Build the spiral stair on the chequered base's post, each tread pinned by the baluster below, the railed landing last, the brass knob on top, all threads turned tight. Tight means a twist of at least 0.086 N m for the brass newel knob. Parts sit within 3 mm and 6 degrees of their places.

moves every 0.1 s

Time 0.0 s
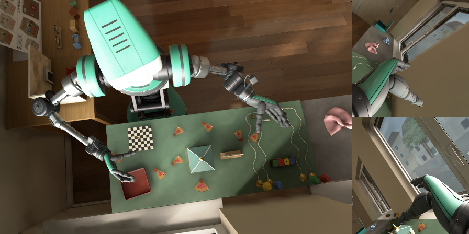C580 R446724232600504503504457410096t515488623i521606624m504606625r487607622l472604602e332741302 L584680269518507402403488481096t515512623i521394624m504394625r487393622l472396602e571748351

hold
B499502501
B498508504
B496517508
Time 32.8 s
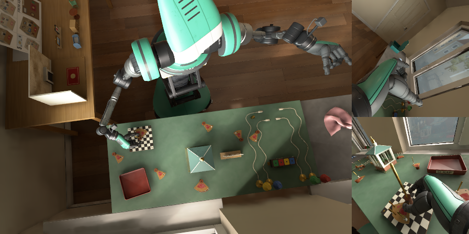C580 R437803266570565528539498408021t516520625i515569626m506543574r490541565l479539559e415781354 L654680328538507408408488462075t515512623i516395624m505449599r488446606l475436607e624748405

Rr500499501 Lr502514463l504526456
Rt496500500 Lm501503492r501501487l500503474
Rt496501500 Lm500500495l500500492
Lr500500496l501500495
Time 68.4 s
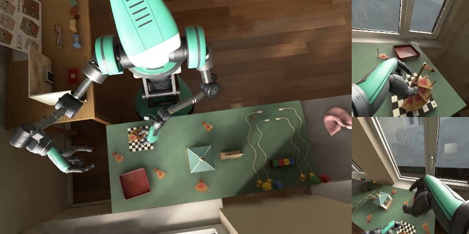C580 R413689241573567513519499402028t515517624i515576626m506543574r490540566l479539559e367730301 L445791266426567490488503599028t515483625i515423626m506457574r490460566l478461559e545782342

L523489483500483501500
L523496473500478501500
L524499465500475501500e480507501
L525500459500473501500e476505495
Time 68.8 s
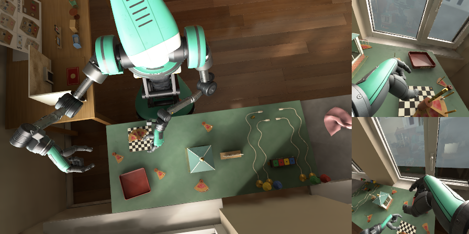C580 R413689241573567513519499402028t515517624i515576626m506543574r490540566l479539559e367730301 L455789253432566468458502591035t515487624i515419626m506457574r490460566l479461559e541784344

L526500457501473501500e479499486
L526501458501473501500e482495480
L526502458500473500500e479494480
L522509464499474500500e474496485
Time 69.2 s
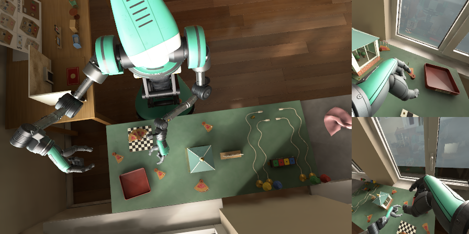C580 R413689241573567513519499402028t515517624i515576626m506543574r490540566l479539559e367730301 L466790235448565445428500569035t515487624i515419626m506457574r490460566l479461559e533783337

L517518471499477500500e473498490
L511526481500482501500e478499495
L506528489500488500500
L502521496500494500500
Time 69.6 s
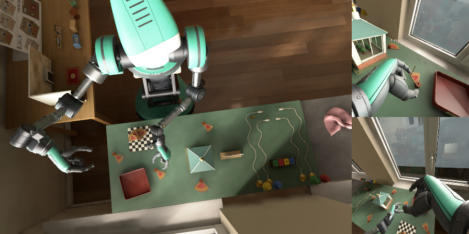C580 R413689241573567513519499402028t515517624i515576626m506543574r490540566l479539559e367730301 L471800228461565435414500551035t515487624i515419626m506457574r490460566l479461559e524783335

L501512499
L500503500
hold
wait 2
L497504496t500496500i500503500
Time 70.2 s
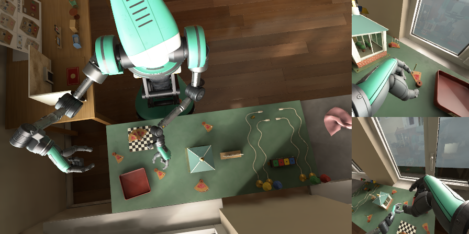C580 R413689241573567513519499402028t515517624i515576626m506543574r490540566l479539559e367730301 L471802227461565435414499551035t515487624i515419626m506457574r490460566l479461559e523783335

L494509492t500494500i500505500
L492513489
L492513488t500496500i500505500
L493512488t500496500i500506500e494492487
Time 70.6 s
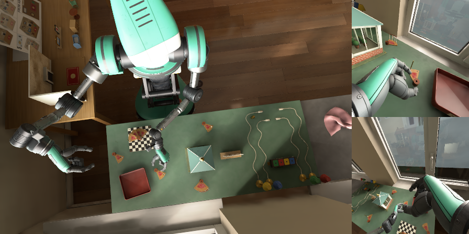C580 R413689241573567513519499402028t515517624i515576626m506543574r490540566l479539559e367730301 L468806224461565435414499551027t515482624i515423626m506457574r490460566l479461559e519781333

L495510490i500506500e500490485
L497507492t500496500i500506500e502491487
L498504495t500496500i500506500e501493491
L498502498t500496500i500506500e502495493
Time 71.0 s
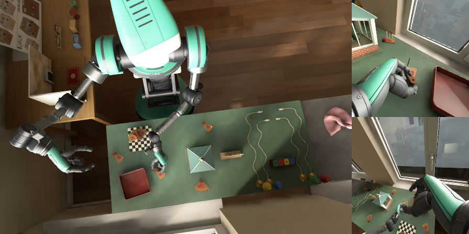C580 R413689241573567513519499402028t515517624i515576626m506543574r490540566l479539559e367730301 L466810220461565434414499550019t515477624i516431626m506457574r490460566l479461559e519778328

Lt500496500i500506500e503496495
L500500500t500496500i500507500
Lt500496500i500507500
L501500500t500495500i501507500
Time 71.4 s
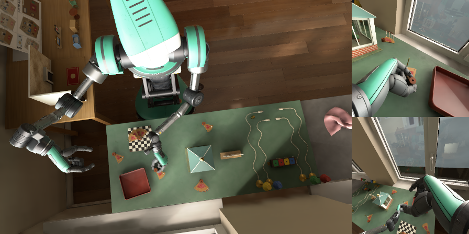C580 R413689241573567513519499402028t515517624i515576626m506543574r490540566l479539559e367730301 L466810220461565435414499551010t515473624i516439626m506457574r490460566l479461559e520777326

Lt500499500
Lt500493498i501508497m500500499
Lt501486496i502514494m500500497r500500497l500500497
Lt502481494i503517493
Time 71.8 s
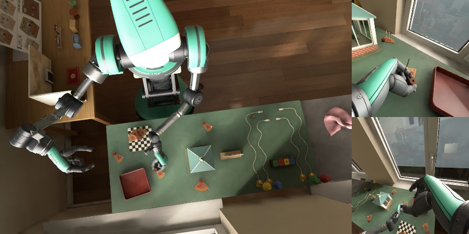C580 R413689241573567513519499402028t515517624i515576626m506543574r490540566l479539559e367730301 L466810220461565435414499551008t515472624i516442626m506456573r490460565l479461559e520777326

Lm500500497r500500497
L500497501t501481495i502517494m500500497r500500497l501500498
L499485502500501500500t501482495m500500497l501499498
L498471503500504500500i502518493m500500497r500500497l501499498
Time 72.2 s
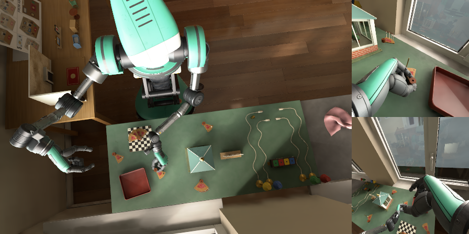C580 R413689241573567513519499402028t515517624i515576626m506543574r490540566l479539559e367730301 L466808220461565435414499551007t515471624i516441626m506456569r490460561l479460555e521777326

L496458508500509500500m500500497r500500497l500500498e519498498
L494450512500515500500e526497497
L493444516500519500500t502483495m500500497r499499497l500500498e529494496
L492441517500521500500e527491494
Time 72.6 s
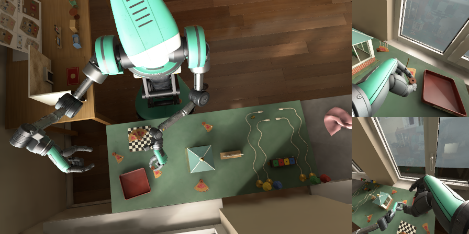C580 R413689241573567513519499402028t515517624i515576626m506543574r490540566l479539559e367730301 L464792224452565441423499563007t515471624i516442626m506456567r491460558l479460553e530776325

L491440518500522500500m500500497e524487491
L490443518501523500500m500499498r500499499l500499499e522485489
L489451519501524500500e521484490
L488464520501526501500
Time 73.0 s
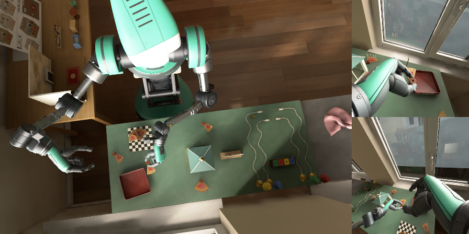C580 R413689241573567513519499402028t515517624i515576626m506543574r490540566l479539559e367730301 L459766233435566462449499586008t515471624i516442626m506455563r490458556l478459551e539770321

L488480520501527501500m500500499r500498499l500499499
L488492520501527500500
L487499520501527500500
L487500520501527500500
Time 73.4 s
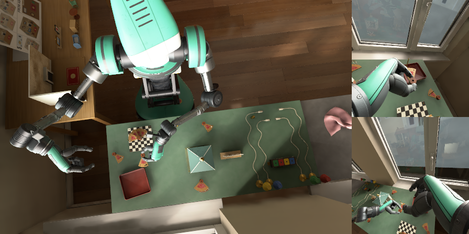C580 R413689241573567513519499402028t515517624i515576626m506543574r490540566l479539559e367730301 L453761243426566490485498599008t515471624i516442626m506455563r490457556l478458551e545766321

L487500520501527500500
L487500520500527500500
L487501520501527500500
L486500520501527500500
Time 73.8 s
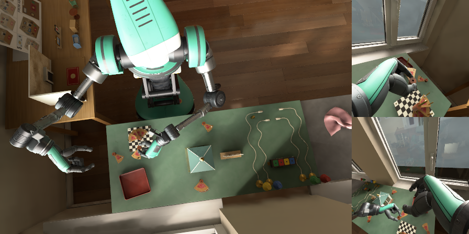C580 R413689241573567513519499402028t515517624i515576626m506543574r490540566l479539559e367730301 L448761252428567518522498597008t515471624i516442626m506455562r490457555l478458550e548763319

L485500521501527500500
L486500520500526500500
L487500519500524500500
L488501517500521500500
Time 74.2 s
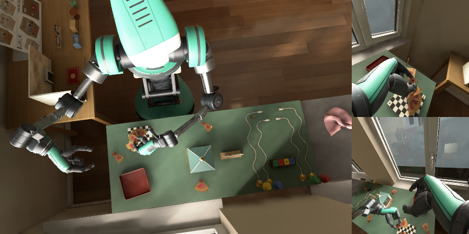C580 R413689241573567513519499402028t515517624i515576626m506543574r490540566l479539559e367730301 L442761261439567543556497583008t515471624i516442626m506455562r490457555l478458550e543760315

L490505514501517500500
L493509510501513500500
L496507505500507500500
hold
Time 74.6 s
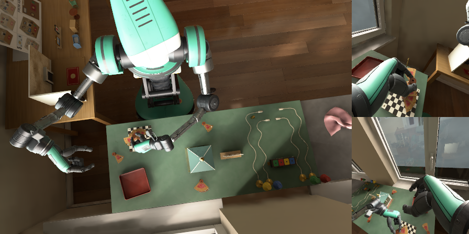C580 R413689241573567513519499402028t515517624i515576626m506543574r490540566l479539559e367730301 L439764266449566555571497571008t515471624i516442626m506455562r490457555l478458550e538760313

hold
hold
L501505500499500501500
L501510500
L501510500499500501500
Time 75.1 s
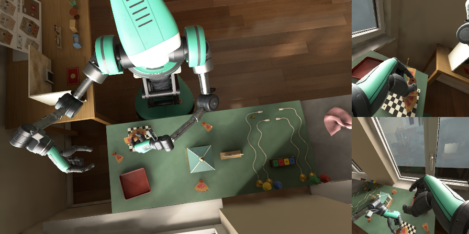C580 R413689241573567513519499402028t515517624i515576626m506543574r490540566l479539559e367730301 L439766266448566554571498570008t515471624i516442626m506455562r490457555l478458550e538761314

L501507500
L501507500
L500508500
L500511500e502501501
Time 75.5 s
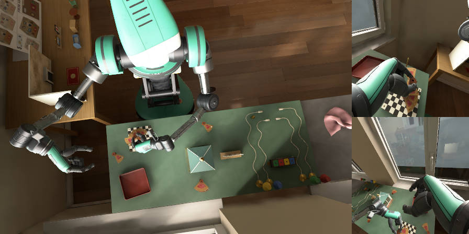C580 R413689241573567513519499402028t515517624i515576626m506543574r490540566l479539559e367730301 L440769266448566554571499570008t516471624i516442626m506455562r490457555l478458550e538763315

L500513500
L500514500
L500514501
L500509500
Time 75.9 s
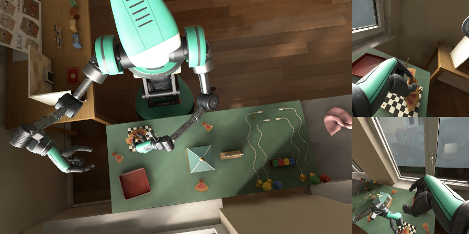C580 R413689241573567513519499402028t515517624i515576626m506543574r490540566l479539559e367730301 L440775266448566554571499570008t516471624i516442626m506455562r490457555l478458550e539764316

hold
hold
hold
L500502500500501500500
L500504500500502500500
